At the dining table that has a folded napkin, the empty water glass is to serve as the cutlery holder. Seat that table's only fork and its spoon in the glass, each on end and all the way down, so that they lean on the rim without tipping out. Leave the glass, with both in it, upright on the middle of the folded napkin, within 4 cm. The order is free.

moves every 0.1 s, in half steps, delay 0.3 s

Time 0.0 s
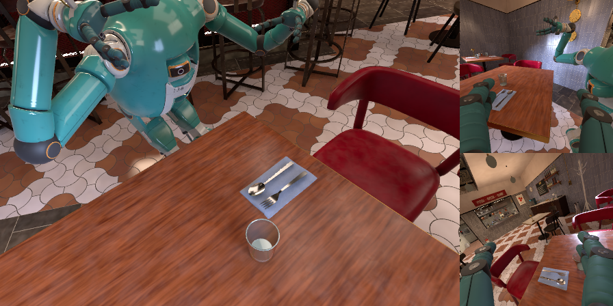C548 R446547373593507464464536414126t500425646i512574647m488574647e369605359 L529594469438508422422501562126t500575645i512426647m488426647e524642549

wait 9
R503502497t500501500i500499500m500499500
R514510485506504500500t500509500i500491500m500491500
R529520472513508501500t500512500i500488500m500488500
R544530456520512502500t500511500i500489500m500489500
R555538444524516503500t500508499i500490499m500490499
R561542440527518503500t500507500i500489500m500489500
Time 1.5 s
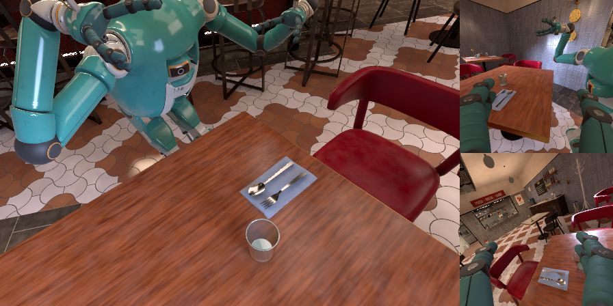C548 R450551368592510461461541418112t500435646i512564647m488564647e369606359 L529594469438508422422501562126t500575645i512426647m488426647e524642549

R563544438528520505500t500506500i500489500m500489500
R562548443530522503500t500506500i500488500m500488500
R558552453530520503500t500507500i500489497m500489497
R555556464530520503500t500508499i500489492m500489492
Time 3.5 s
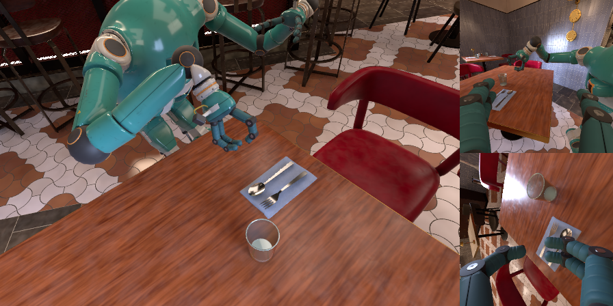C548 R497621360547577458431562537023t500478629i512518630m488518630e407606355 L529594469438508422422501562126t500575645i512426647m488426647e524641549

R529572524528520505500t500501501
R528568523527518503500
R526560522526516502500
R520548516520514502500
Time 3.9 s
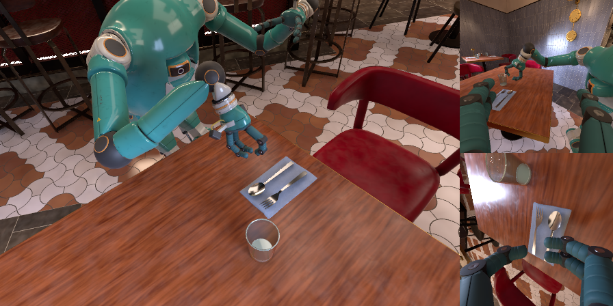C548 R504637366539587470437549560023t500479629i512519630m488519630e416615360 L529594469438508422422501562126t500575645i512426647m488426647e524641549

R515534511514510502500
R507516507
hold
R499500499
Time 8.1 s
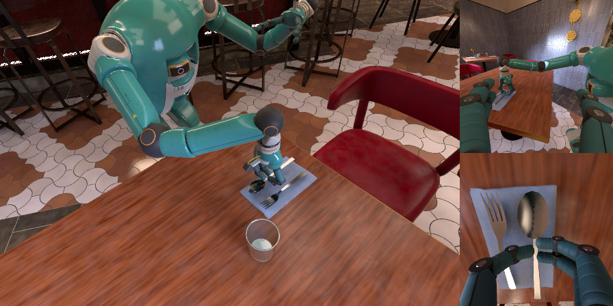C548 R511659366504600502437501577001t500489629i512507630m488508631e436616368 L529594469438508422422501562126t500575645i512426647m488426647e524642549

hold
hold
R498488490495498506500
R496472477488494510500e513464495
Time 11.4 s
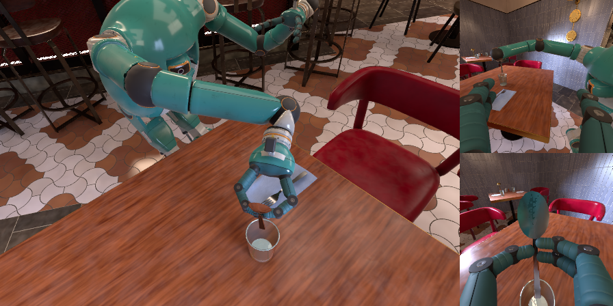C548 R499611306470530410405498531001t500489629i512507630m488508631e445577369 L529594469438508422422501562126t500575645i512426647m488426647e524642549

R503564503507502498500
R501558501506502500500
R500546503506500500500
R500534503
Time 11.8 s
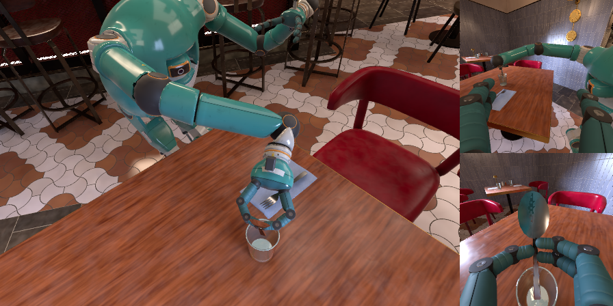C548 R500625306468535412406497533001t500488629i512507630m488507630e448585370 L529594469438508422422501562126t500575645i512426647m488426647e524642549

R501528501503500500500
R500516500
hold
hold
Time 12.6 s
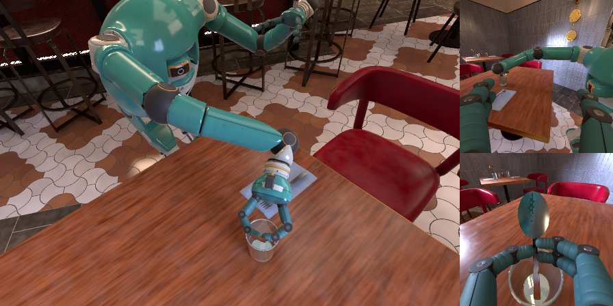C548 R500636307468538413406496533001t500488629i512507630m488507630e449590371 L529594469438508422422501562126t500575645i512426647m488426647e524642549

R500498500t500497500i500502500m500502500
Rt500496500i500504500m500504500
Rt500492500i500509500m500509500
Rt500486501i500517500m500517500
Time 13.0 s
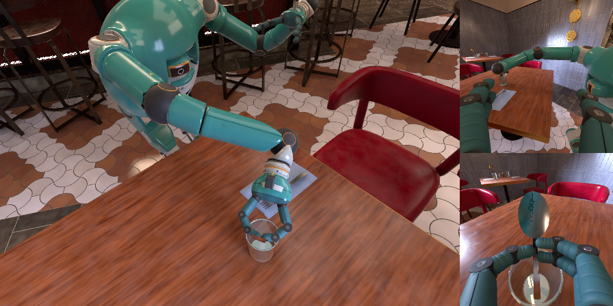C548 R500636307468538413406496533002t500488630i512507631m488508631e449590371 L529594469438508422422501562126t500575645i512426647m488426647e524642549

Rt500483500i500520500m500518500
Ri500516500m500516500
hold
R501498501
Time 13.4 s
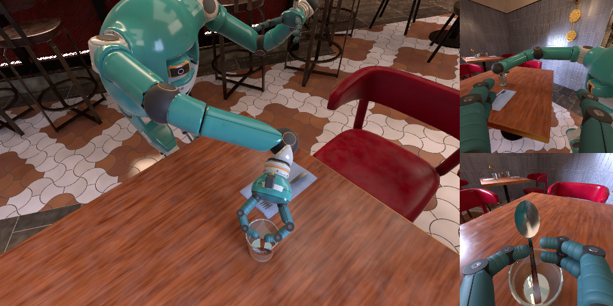C548 R500636307468538413406496533030t500475630i512522631m488522631e449590371 L529594469438508422422501562126t500575645i512426647m488426647e524642549

R506488517
R514474535
R520464552503500494500
R522462561508502488500
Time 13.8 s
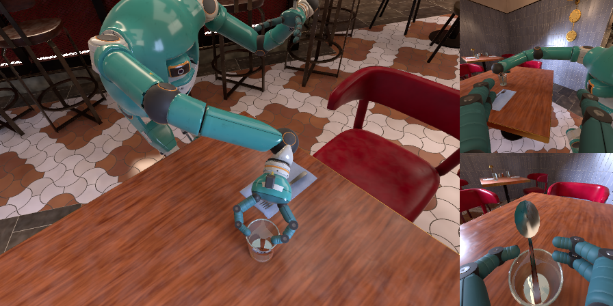C548 R500636307468538413406496533046t500467630i512531631m488531631e449589372 L529594469438508422422501562126t500575645i512426647m488426647e524642549

R518476555514504483500
R514492543520506475500
R513500536523506472500
R511500535522506471500
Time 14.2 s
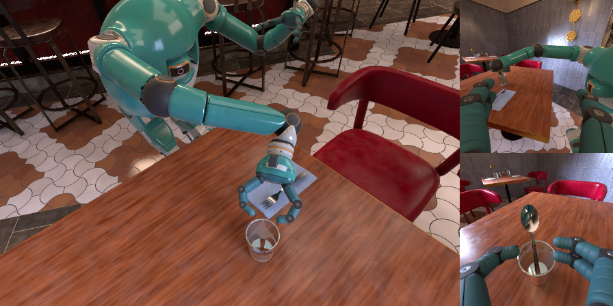C548 R505628320471546416406502534047t500467630i512531631m488531631e449583372 L529594469438508422422501562126t500575645i512426647m488426647e524642549

R511502535522506471500
R511504535524506471500
R513506536524506471500
R511508535523506472500
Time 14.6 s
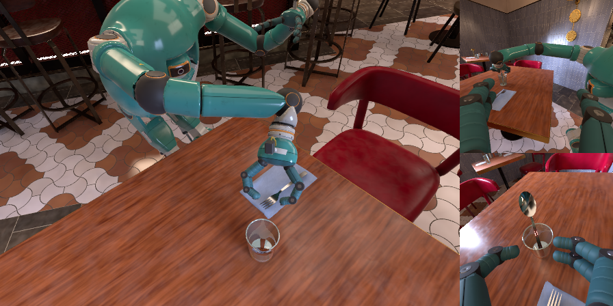C548 R507629328478562425409514539047t500467630i512531631m488531631e445581369 L529594469438508422422501562126t500575645i512426647m488426647e524642549

R510512536522506471500
R508516535522506471500
R510520534523504472500
R511524535523504472500
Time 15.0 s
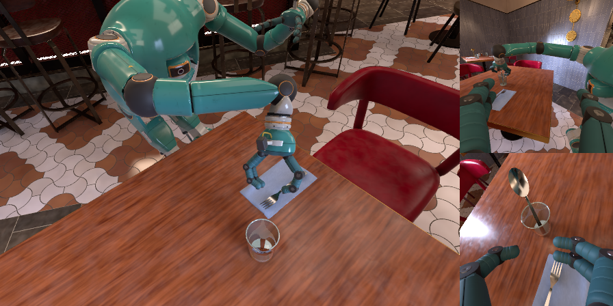C548 R510631336490578438416526547047t500467630i512531631m488531631e440581365 L529594469438508422422501562126t500575645i512426647m488426647e524642549

R511526535522506471500
R511530535523506469500
R508534535524506471500
R508536532523504472500
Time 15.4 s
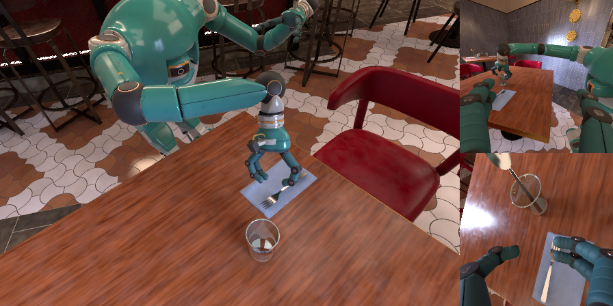C548 R513636345509588454426537556047t500467630i512531631m488531631e434584362 L529594469438508422422501562126t500575645i512426647m488426647e524642549

R510536534520504472500
R510534531519504474500
R508526524516504480500
R505518515512502487500
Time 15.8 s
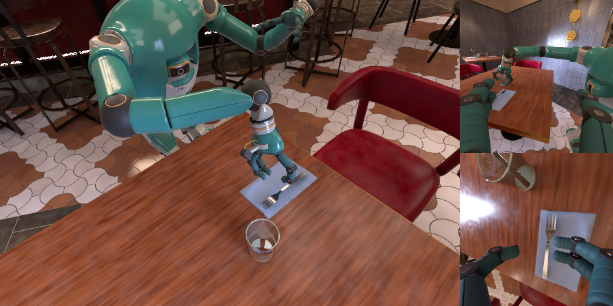C548 R516644353527591469437542566047t500467630i512531631m488531631e426590358 L529594469438508422422501562126t500575645i512426647m488426647e524642549

R502508510507500493500
hold
hold
hold
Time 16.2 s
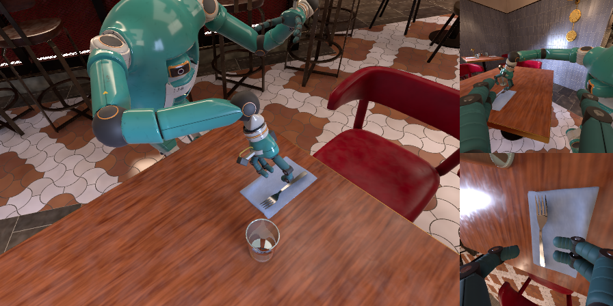C548 R517648357537590476443542571047t500467630i512531631m488531631e422593357 L529594469438508422422501562126t500575645i512426647m488426647e524642549

R503506497503500506500t500507500i500491500m500491500
R505512494509500511500t500511500i500488500m500488500e519496506
R508516494513500515500
R510518495515500516500t500504500i500495500m500495500
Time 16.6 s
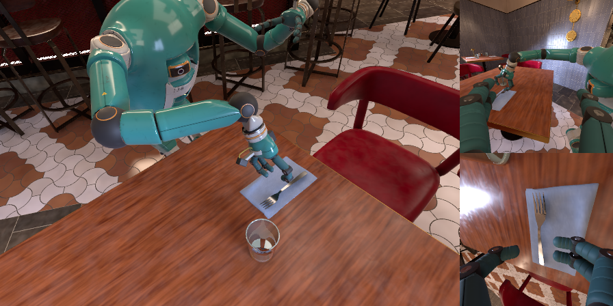C548 R517649357535591478442539571040t500470630i512528631m488528631e423593357 L529594469438508422422501562126t500575645i512426647m488426647e524642549

R508522497516500518500t500501500i500498500m500498500
R510522495516502518500m500499500
R510520495515502519500t500502500
R510520495515500519500t500500499i500498499m500498499
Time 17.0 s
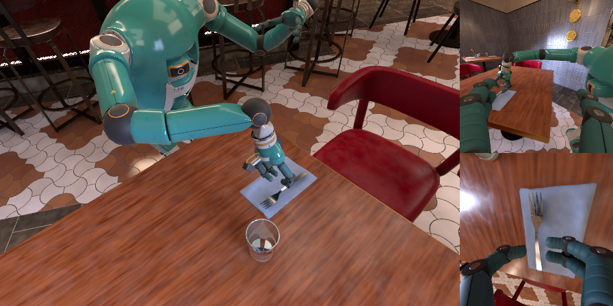C548 R519654356522597489438522575026t500477630i512520631m488520631e430594360 L529594469438508422422501562126t500575645i512426647m488426647e524642549

R511520494516500518500t500502500i500499500m500499500
R508522494516500518500
R507524496512500514500m500501500
R506524497507500510500
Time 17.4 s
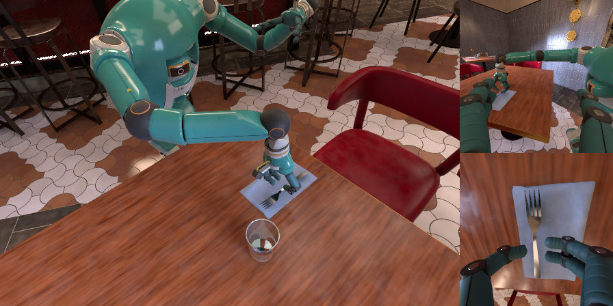C548 R521658356510600500437506577024t500478629i512519630m488519630e441596366 L529594469438508422422501562126t500575645i512426647m488426647e524642549

R503524497503500506500
R500520500
R500512500
R500504500500500500500
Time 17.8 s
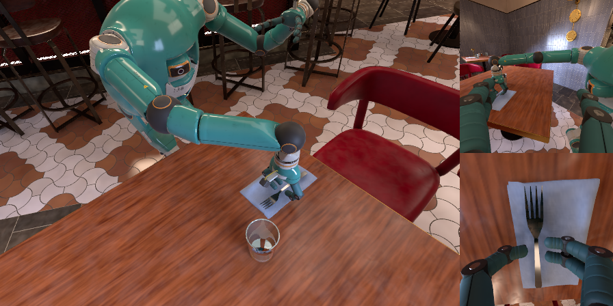C548 R521664355501600507436495577023t500479630i512519631m488520630e449598372 L529594469438508422422501562126t500575645i512426647m488426647e524642549

hold
hold
Rt500505499i500495500m500495500
hold
Ri500495500
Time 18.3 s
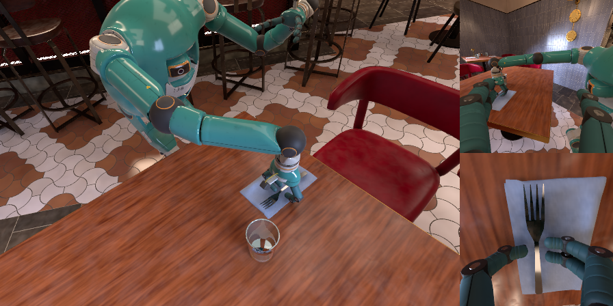C548 R521665355501600507436495577023t500479630i512519631m488520630e449599373 L529594469438508422422501562126t500575645i512426647m488426647e524642549

Rt500503500i500495500m500495500
Rt500503500i500495500m500495500
Ri500495500m500495500
Rt500503500i500495500m500495500
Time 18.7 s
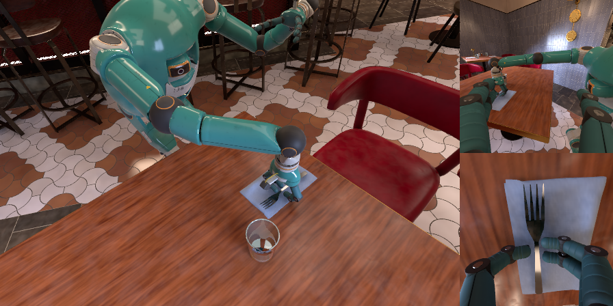C548 R521665355501600507436495577013t500484629i512514631m488515630e449599373 L529594469438508422422501562126t500575645i512426647m488426647e524642549

Rt500504500i500495500m500495500
Rt500504500i500495500m500495500
Rt500500499i500499499m500500499
Rt500501498i500498498m500499498
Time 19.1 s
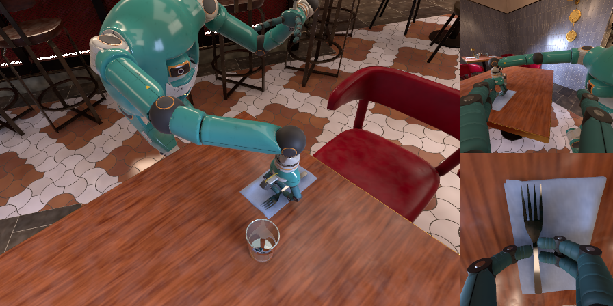C548 R521665355501600507436495577004t500488630i512508631m488509631e449599373 L529594469438508422422501562126t500575645i512426647m488426647e524642549

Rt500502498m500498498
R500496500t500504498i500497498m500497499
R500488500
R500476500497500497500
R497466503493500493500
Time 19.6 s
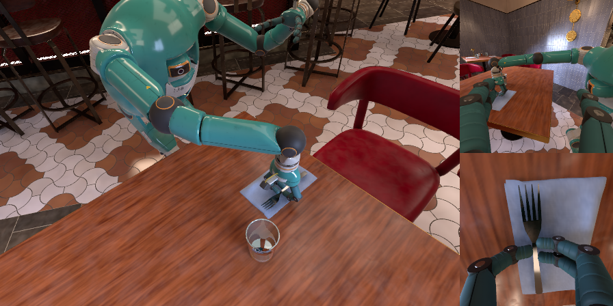C548 R521664355501600507436495577003t500487629i512508631m488509630e449599373 L529594469438508422422501562126t500575645i512426647m488426647e524642549

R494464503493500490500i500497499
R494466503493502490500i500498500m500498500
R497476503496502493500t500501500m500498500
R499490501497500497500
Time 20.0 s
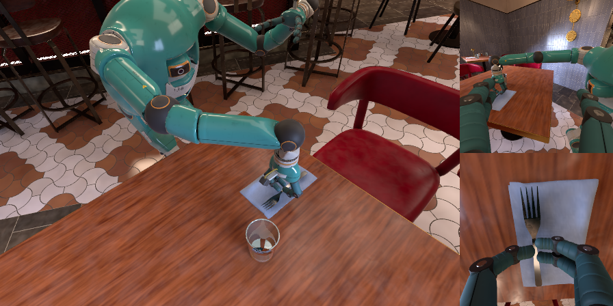C548 R521659355505600504436500577000t500490628i512506629m488507630e444596368 L529594469438508422422501562126t500575645i512426647m488426647e524642549

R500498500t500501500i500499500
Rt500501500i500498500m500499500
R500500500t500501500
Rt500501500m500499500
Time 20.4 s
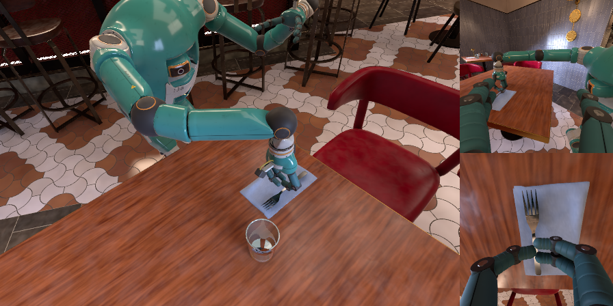C548 R521655356509600500437506577000t500491628i512504629m488505630e441594366 L529594469438508422422501562126t500575645i512426647m488426647e524642549

Rt500502500
Rm500499500
Rt500499500i500502500m500502500
Rt500492501i500509501m500509501
Rt500487503i500515501m500514501
Rt500488502i500515501m500513501
R500498500i500510500m500509500
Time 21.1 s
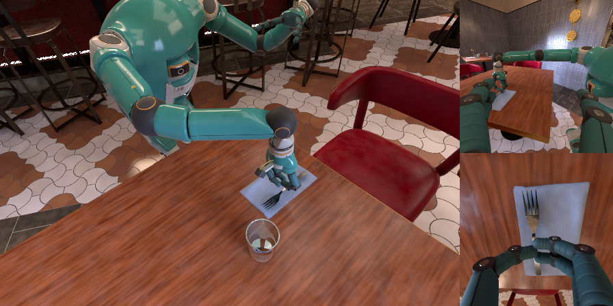C548 R521655356509600500437506577000t500492628i512504630m488505630e441594366 L529594469438508422422501562126t500575645i512426647m488426647e524642549

Rt500497499
hold
hold
hold
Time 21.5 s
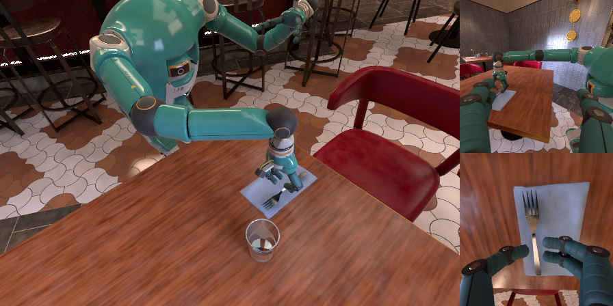C548 R521654356509600500437506577021t500480630i512518631m488518631e441594366 L529594469438508422422501562126t500575645i512426647m488426647e524642549

hold
R501506499503500503500
R501510499506498505500
R504512498509498505500
R504512498510498507500
R501514499510496507500
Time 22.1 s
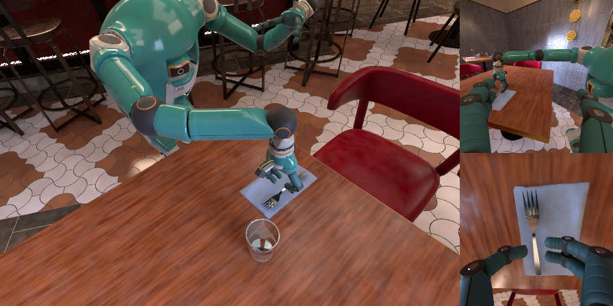C548 R521655355507600502437503577023t500479629i512519631m488520630e443595367 L529594469438508422422501562126t500575645i512426647m488426647e524642549

R503514497509498508500
R503512497509498508500
R503512500509498505500
R503516497507498504500
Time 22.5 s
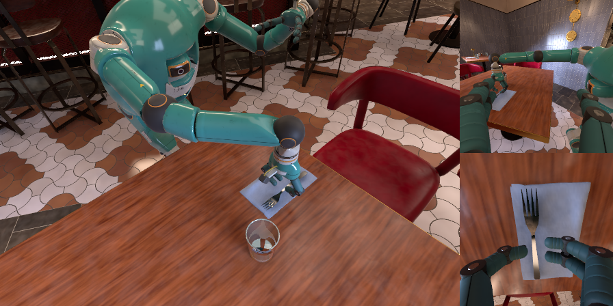C548 R521658355502600509435494576023t500479629i512519631m488520630e449596372 L529594469438508422422501562126t500575645i512426647m488426647e524642549

R501520499506498505500
R501520501
R500520500
R500514497
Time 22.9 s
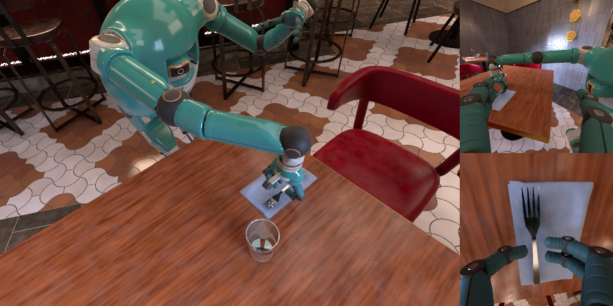C548 R521662355497599517434485574023t500479629i512519631m488520630e457597380 L529594469438508422422501562126t500575645i512426647m488426647e524642549

hold
hold
Rt500500501
Rt500503501i500498500m500498500
